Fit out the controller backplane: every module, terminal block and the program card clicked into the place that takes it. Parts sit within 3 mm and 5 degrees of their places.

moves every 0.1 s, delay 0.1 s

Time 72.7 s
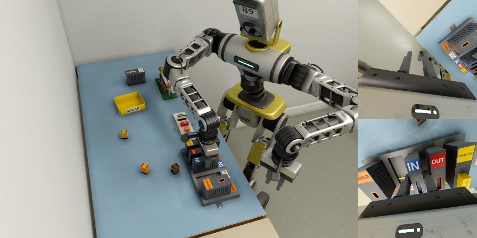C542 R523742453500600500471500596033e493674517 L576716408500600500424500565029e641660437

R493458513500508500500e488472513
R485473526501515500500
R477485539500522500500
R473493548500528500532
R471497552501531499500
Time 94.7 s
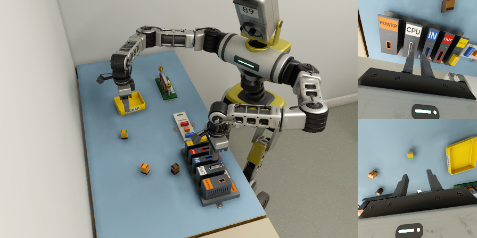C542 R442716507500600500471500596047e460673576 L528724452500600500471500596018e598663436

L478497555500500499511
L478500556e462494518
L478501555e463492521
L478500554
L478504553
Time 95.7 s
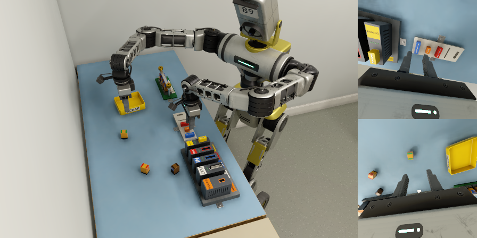C542 R442716507500600500471500596047e460673576 L510738499501600500471500596029e565667455

L500514500e499505500
L500507499
L500504499
hold
hold
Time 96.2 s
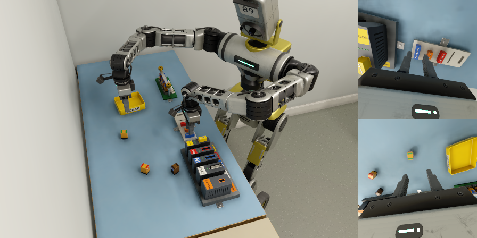C542 R442717507500600500471500596047e460673576 L509744499500600500471500596029e564671456

hold
L501513500
L501525500
L500520500
L499508500
hold
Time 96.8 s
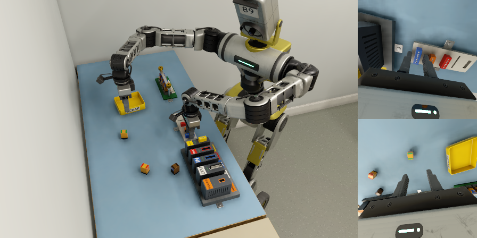C542 R442716507500600500471500596047e460673576 L510751499500600500471500596029e564675456

hold
L500500500500500500471
hold
hold
hold
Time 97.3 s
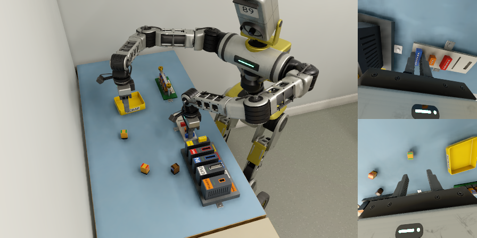C542 R442716507500600500471500596047e460673576 L510752499500600500471500596013e564676456

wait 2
L500482500
L501463499e505478497
L503450494e509470495
L506445487e516469491
L512454471
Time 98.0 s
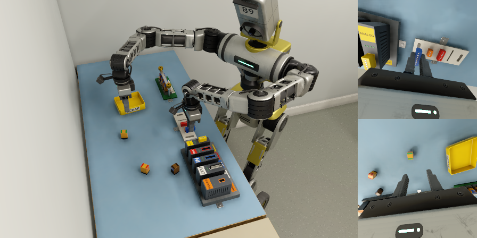C542 R442717507500600500471500596047e460673576 L510738498500600500471500596013e566668455

L520470455
L524486445
L525496442
L524502444e540502479
L522504448e536502484
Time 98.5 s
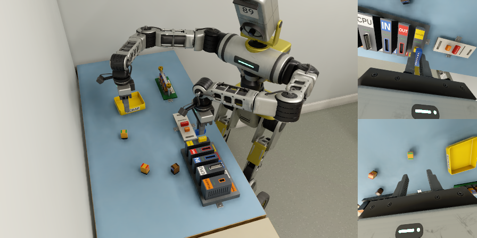C542 R442716507500600500471500596047e460673576 L522723470500600500471500596013e590662440

L517507460e526506489
L511510474e517507493
L505511487e507505497
L502510496
L500508500
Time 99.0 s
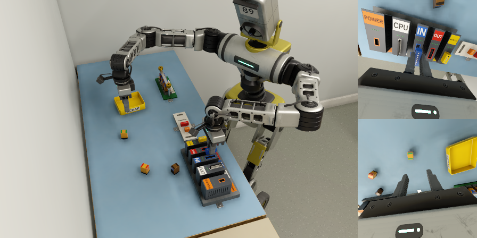C542 R442716507500600500471500596047e460673576 L528727454500600500471500596013e598664436

L499505500
L499503500
hold
hold
hold
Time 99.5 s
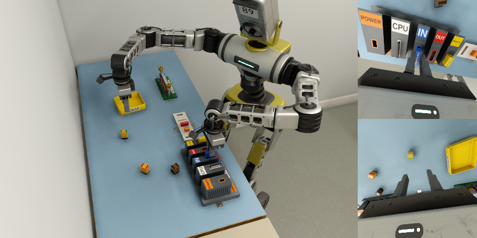C542 R442716507500600500471500596047e460673576 L528730454500600500471500596013e597666436

L500500501500501500500
hold
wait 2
L500502500
L500504500
L501506500
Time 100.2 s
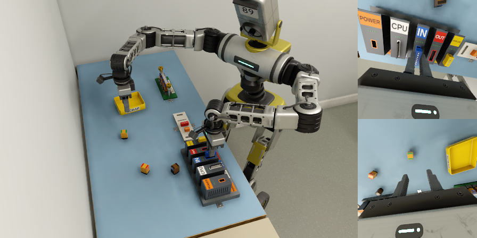C542 R442716507500600500471500596047e460673576 L528731454500600500472500596013e597666436

L501507500
L500510500
L500513500
L500516500
L500517500
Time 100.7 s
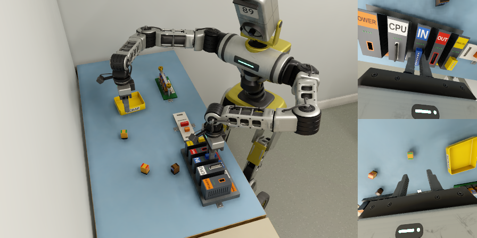C542 R442716507500600500471500596047e460673576 L528734454500600500472500596013e597668436

L500518500
L501517500
L501509500
L500501500
L500499500
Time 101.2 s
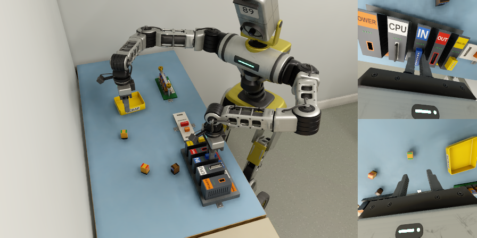C542 R442717507500600500471500596047e460673576 L528734454500600500472500596013e597668436

hold
hold
hold
L500500500500500500516
hold
hold
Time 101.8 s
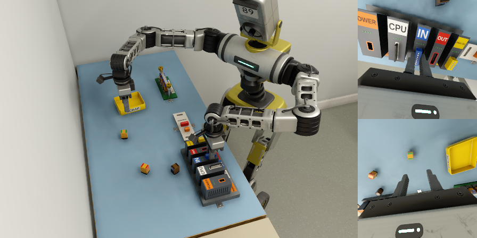C542 R442716507500600500471500596047e460673576 L528734454500600500472500596014e597668436

hold
hold
hold
L499485503e499489502
L497471510
L489473528
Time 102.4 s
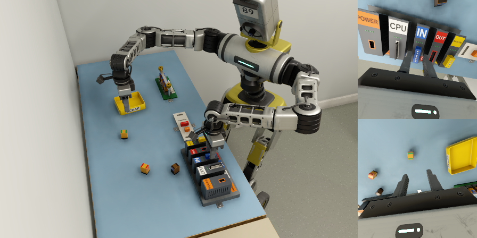C542 R442716507500600500471500596047e460673576 L528730455500600500472500596029e597666436

L481484547
L477492556e463491518
L477497557e460493522
L477500557e460497525
L477501558e460499529
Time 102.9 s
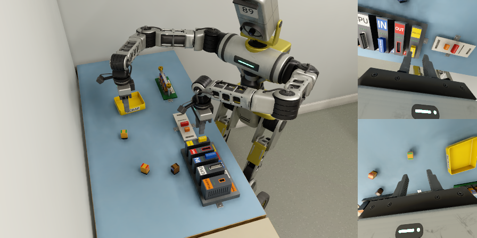C542 R442716507500600500471500596047e460673576 L516723485500600500472501596029e577660447

L477500558e462498533
L478502557e464500536
L480515551e467508535
L483530542e473517530
L490539525e482522519
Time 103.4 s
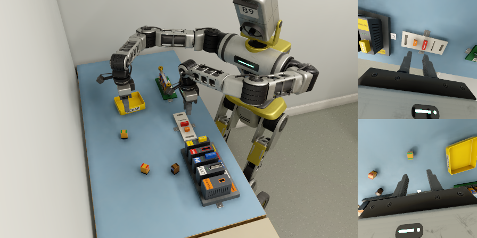C542 R442716507500600500471500596047e460673576 L506728513501600500472501596029e560661463

L496540509e492520507
L499529501
L500517499
L500508499
L500504500
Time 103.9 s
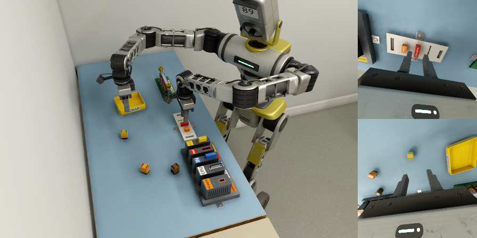C542 R442716507500600500471500596047e460673576 L504743517500600500472500596029e555670469

hold
hold
L500500499
hold
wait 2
L500514500
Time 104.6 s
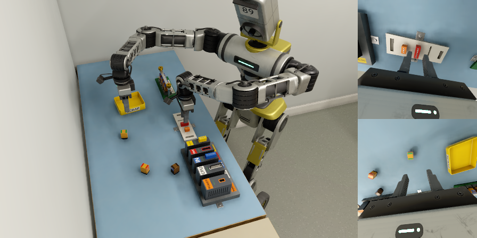C542 R442716507500600500471500596047e460673576 L504744517500600500472500596029e555671469

L500525500500499500500
L500520500
L500508500
L500502500
hold
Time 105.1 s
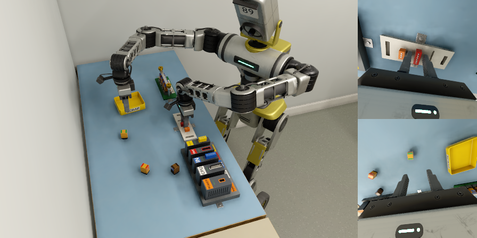C542 R442716507500600500471500596047e460673576 L504752517500600500471500596029e554675469

L500500500500500500471
hold
hold
hold
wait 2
L500484500
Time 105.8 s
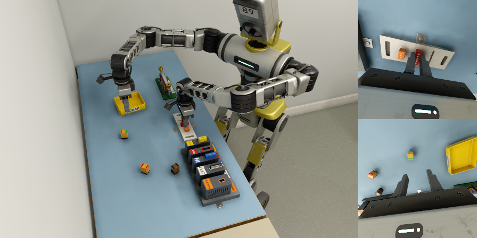C542 R442716507500600500471500596047e460673576 L504752517500600500471500596013e554675469

L500466499
L502453495e507472494
L505447489e512470489
L511454475e520475479
L517467460e528482470
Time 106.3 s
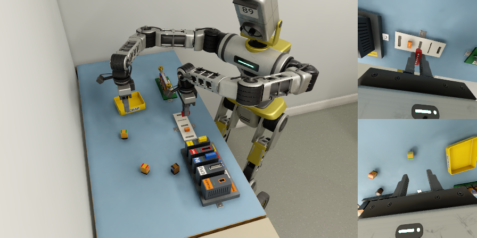C542 R442716507500600500471500596047e460673576 L506728511500600500471500596013e560662463

L521482449e534490465
L523494445e538497464
L524500444e539501467
L523502444e540503471
L522503448e538504476
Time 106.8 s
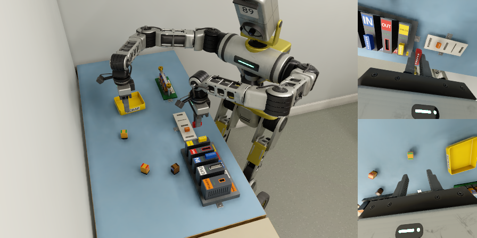C542 R442716507500600500471500596047e460673576 L517723484500600500471500596013e576660448

L519505455e532505482
L513508467e523505488
L508510480
L504510491
L501509498
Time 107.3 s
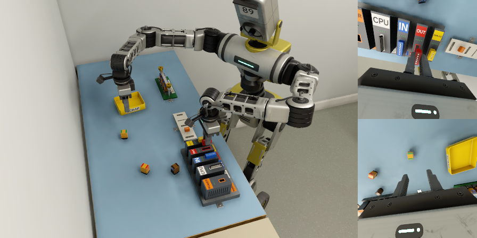C542 R442716507500600500471500596047e460673576 L525728465500600500471500596013e591663438

L500506500
L499504500
L499503500
hold
hold
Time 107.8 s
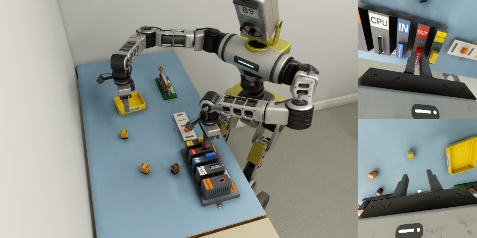C542 R442716507500600500471500596047e460673576 L525730465500600500471500596013e591665438

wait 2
L500502500
L500504500
L500506500
L500507501
L501510501
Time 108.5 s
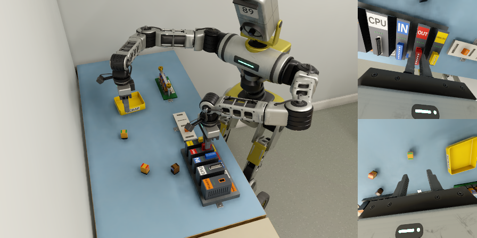C542 R442716507500600500471500596047e460673576 L525732465500600500471500596013e591665438

L501513500
L500514500
L501517500
L501518500
L501516500
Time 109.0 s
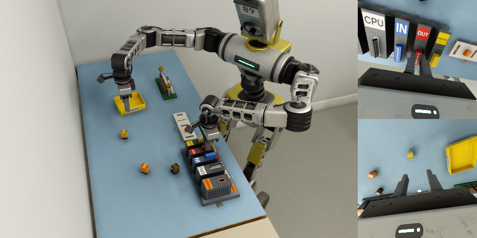C542 R442716508500600500471500596047e460673576 L525734465500600500471500596013e590667438

L501509500
L501501500
L501499500
hold
hold
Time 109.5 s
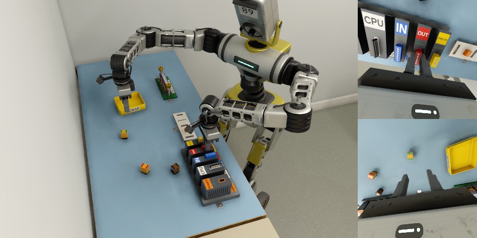C542 R441717507500600500471500596047e460673576 L525734465500600500471500596013e591667438

hold
L500500500500500500516
hold
hold
hold
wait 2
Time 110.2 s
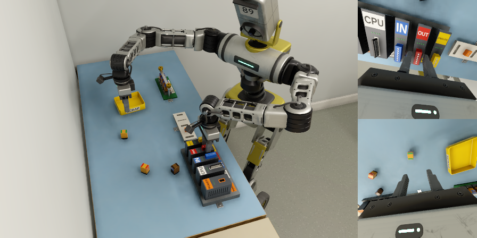C542 R442716507500600500471500596047e461673576 L525734465500600500471500596029e591667438

L500486502e499491502
L497473507e498483504
L489474524e485484510
L481482542e470489517
L478491551e463493522
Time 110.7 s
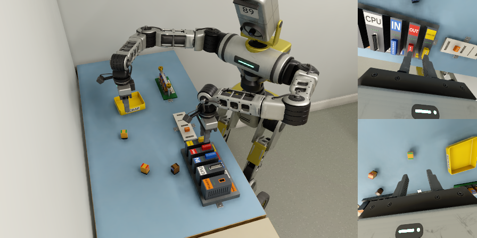C542 R442716507500600500471500596047e461673576 L521724476500600500471500596029e584661442

L477497553e461496526
L477501553e462499529
L477505551501501500500e464502531
L481520543
L486536532
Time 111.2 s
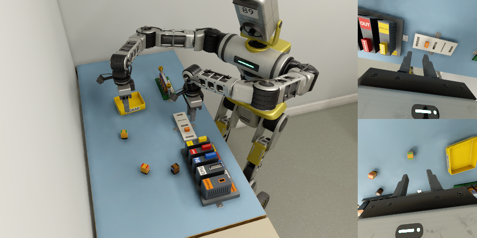C542 R442716507500600500471500596047e460673576 L510725502501600500472500596029e567660455

L492540517500500501500
L498534505
L500523500
L500514499
L500507500
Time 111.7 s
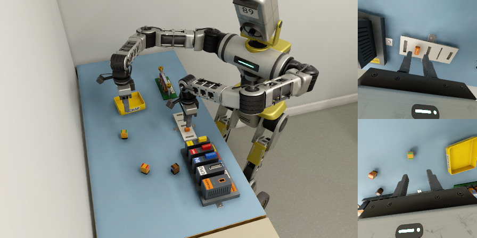C542 R442716507500600500471500596047e460673576 L507743508500600500472500596029e559670462

L500503500
hold
hold
hold
L500514500
L500526500e497510503
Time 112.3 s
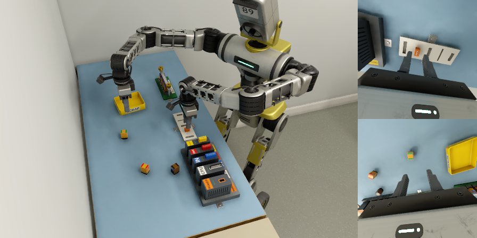C542 R442716507500600500471500596047e460673576 L507745508500600500472500596029e559673462

L500520500e498508502
L500507500e499503501
L500502500
hold
L500500499500500500471
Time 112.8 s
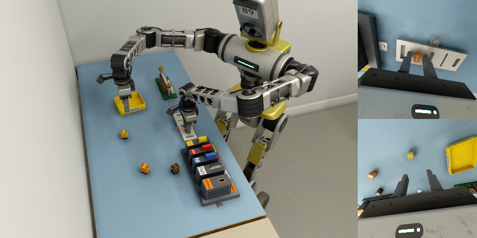C542 R442716507500600500471500596047e461673576 L507752508500600500472500596029e558675463

hold
hold
hold
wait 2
L500483500
L501465500
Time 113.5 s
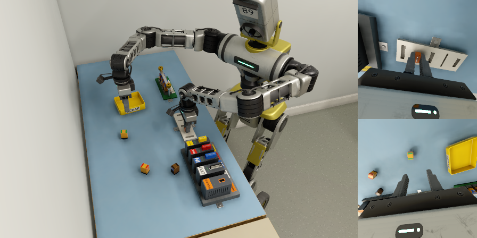C542 R442716507500600500471500596047e460673576 L507751508500600500472500596013e559673462

L502451496
L504446488
L511454472e523473481
L517468456
L520484446
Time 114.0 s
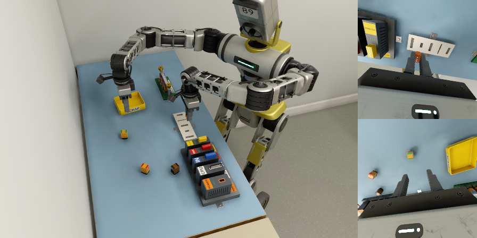C542 R442716507500600500471500596047e460673576 L510726499500600500472500596013e569660453

L521495443
L522500442
L522501442e538502478
L522501442e538500482
L522500441
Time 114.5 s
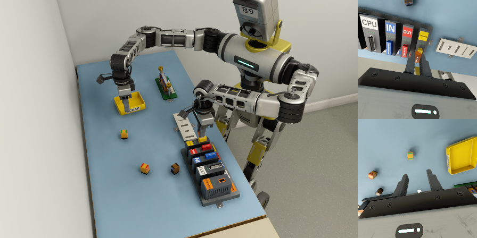C542 R442716507500600500471500596047e460673576 L522724467500600501472499596013e591662439

L522500441
L522501442
L520502445
L519504451e520505495
L514507464e513504497
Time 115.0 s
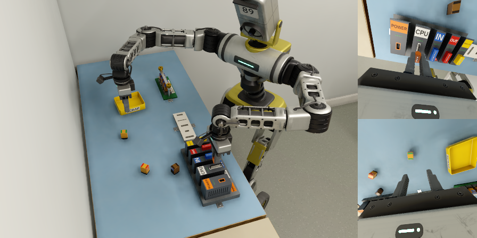C542 R442716507500600500471500596047e460673576 L534724435500600501472499596013e607665434

L508510477e508503499
L504511489e502505499
L501509497e499505499
L499506500e500501500
L499505501e499501500
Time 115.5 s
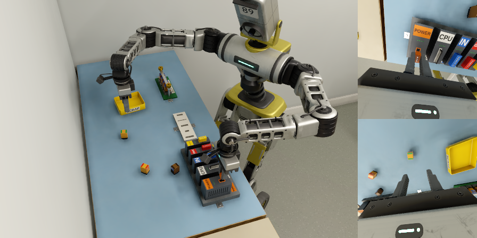C542 R442716507500600500471500596047e460673576 L537729426500600500472500596013e608667433

hold
L500502501
hold
L500500500500499500500
hold
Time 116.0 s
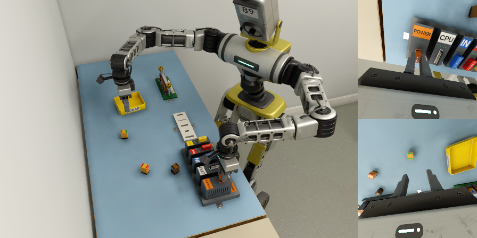C542 R442716507500600500471500596047e460673576 L537730426500600500472500596013e608668433

hold
L500502500
L500504500
L500506500
L500507500500499500500
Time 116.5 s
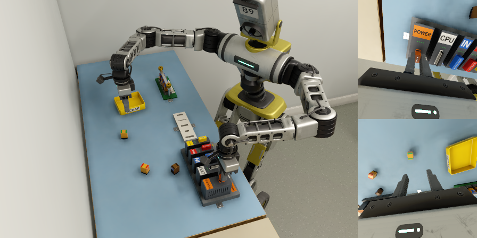C542 R442716507500600500471500596047e460673576 L537731426500600500471500596013e608668433

L500510500
L500513500
L500514500
L501517500
L501518500
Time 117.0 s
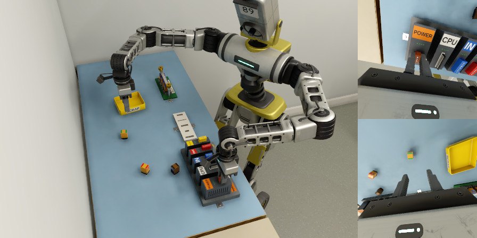C542 R442716508500600500471500596047e460673576 L537734426500600500470500595013e608670433

L501517500
L501509500
L501501500
L501499500
hold
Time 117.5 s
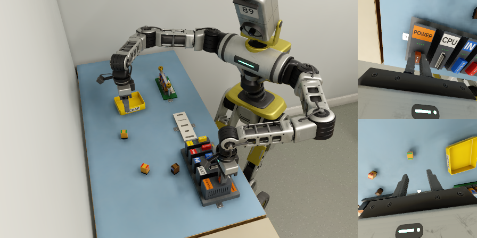C542 R442717507500600500471500596047e460673576 L537734426500600500470500595013e608670433

hold
L500499500
L500499500500500500516
hold
hold
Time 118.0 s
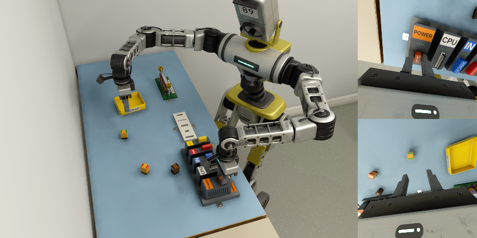C542 R442716507500600500471500596047e460673576 L537734426500600500470500595029e608670433

hold
L500498500
L500485500
L502470499
L508458493e508480502
L515454487e514477503
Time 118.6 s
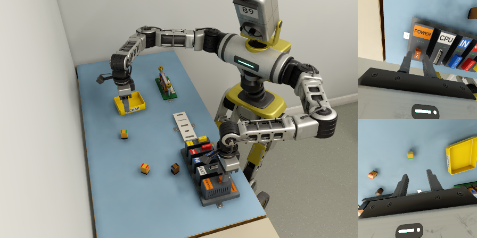C542 R442716507500600500471500596047e460673576 L537727426500600500470500595029e609667433

L521467483e517488501
L522484482e517496500
L514495487e510498500
Le503500500
hold
